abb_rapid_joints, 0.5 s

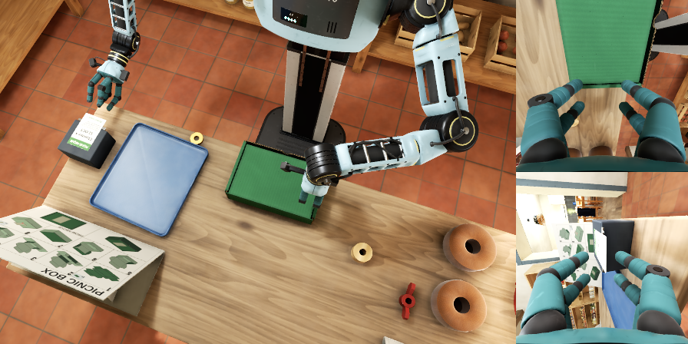R joints 41 91 -114 84 -93 -58 9, 372 -589 954, 96 -4 -26, -26 1 -97, 35, tips 18 -25 132, 19 26 131, -19 26 131, -19 -26 131. L joints 57 36 -64 102 70 -103 61, 439 132 1024, -9 0 -100, -100 -3 9, 52, tips 18 34 131, 19 -34 131, -19 -34 132, -19 34 131. Torso joints 831. Base. Camera 762 126 1960, -31 -15 -94, -35 94 -3
T_ROB_R: MoveAbsJ [41.1,91.4,-114.4,83.5,-92.9,-58.3,8.6], vmax, fine, tool0;
T_ROB_R: g_MoveTo 35.0;
T_ROB_R: Set_thumb [18.5,-25.5,131.8];
T_ROB_R: Set_index [18.6,25.8,131.5];
T_ROB_R: Set_middle [-18.6,25.8,131.3];
T_ROB_R: Set_ring [-18.6,-25.6,131.3];
T_ROB_L: MoveAbsJ [57.4,35.7,-64.0,102.2,69.7,-102.8,60.6], vmax, fine, tool0;
T_ROB_L: g_MoveTo 51.5;
T_ROB_L: Set_thumb [18.3,33.7,130.7];
T_ROB_L: Set_index [18.6,-34.0,131.5];
T_ROB_L: Set_middle [-18.6,-34.4,131.6];
T_ROB_L: Set_ring [-18.6,34.2,131.1];
Set_torso [831.2];
Set_base [0.0,0.0,0.0];

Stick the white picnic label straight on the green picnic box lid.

T_ROB_R: MoveAbsJ [42.3,84.6,-111.8,76.1,-91.7,-54.1,10.1], vmax, fine, tool0;
T_ROB_R: g_MoveTo 34.8;
T_ROB_R: Set_index [18.6,25.7,131.5];
T_ROB_R: Set_middle [-18.6,25.8,131.4];
T_ROB_R: Set_ring [-18.6,-25.5,131.3];
T_ROB_L: MoveAbsJ [57.3,35.8,-64.0,102.3,69.7,-102.8,60.6], vmax, fine, tool0;
T_ROB_L: g_MoveTo 51.3;
T_ROB_L: Set_index [18.6,-34.0,131.9];
T_ROB_L: Set_middle [-18.6,-34.0,131.5];
T_ROB_L: Set_ring [-18.6,34.0,131.1];
Set_base [0.1,-0.1,0.0];
